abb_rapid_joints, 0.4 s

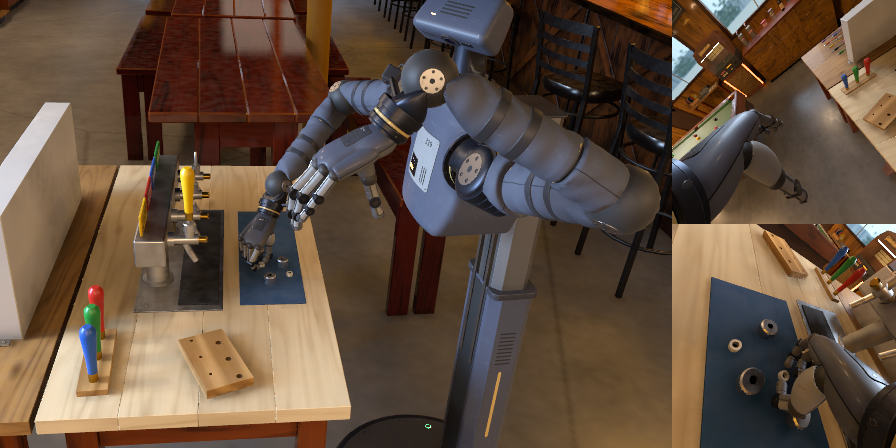R joints 47 70 -90 102 80 -19 -23, 421 -288 -4, 0 0 -100, 64 76 0, 10, tips 17 29 107, 17 66 108, 6 43 74, -10 40 66, -22 39 59. L joints 28 110 6 107 108 -80 18, 402 440 528, 0 0 -100, -100 0 0, 96, tips 15 12 123, 21 -106 124, 4 -106 125, -13 -107 122, -28 -104 102. Torso joints 771. Base. Camera 609 1285 969, -21 -86 -47, -98 20 6
T_ROB_R: MoveAbsJ [46.7,69.8,-89.9,102.2,80.3,-18.8,-23.2], vmax, fine, tool0;
T_ROB_R: g_MoveTo 10.3;
T_ROB_R: Set_thumb [17.3,29.1,106.7];
T_ROB_R: Set_index [17.4,65.6,107.7];
T_ROB_R: Set_middle [6.1,43.2,73.7];
T_ROB_R: Set_ring [-9.9,40.0,65.9];
T_ROB_R: Set_little [-21.6,39.3,59.1];
T_ROB_L: MoveAbsJ [27.7,110.3,5.8,107.2,108.2,-80.4,18.4], vmax, fine, tool0;
T_ROB_L: g_MoveTo 96.0;
T_ROB_L: Set_thumb [15.0,12.0,123.1];
T_ROB_L: Set_index [21.1,-105.6,124.2];
T_ROB_L: Set_middle [4.0,-106.2,125.3];
T_ROB_L: Set_ring [-12.6,-106.9,121.5];
T_ROB_L: Set_little [-28.1,-104.4,102.2];
Set_torso [771.0];
Set_base [0.0,0.0,0.0];

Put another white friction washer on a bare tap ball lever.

T_ROB_R: MoveAbsJ [46.6,69.7,-90.0,102.0,80.4,-18.8,-23.4], vmax, fine, tool0;
T_ROB_R: g_MoveTo 2.7;
T_ROB_R: Set_thumb [17.3,33.6,106.6];
T_ROB_R: Set_index [17.8,57.4,107.6];
T_ROB_R: Set_middle [6.1,43.4,73.2];
T_ROB_R: Set_ring [-9.9,39.9,65.9];
T_ROB_R: Set_little [-21.4,39.3,59.2];
T_ROB_L: MoveAbsJ [27.5,110.5,6.0,107.2,108.2,-80.3,18.4], vmax, fine, tool0;
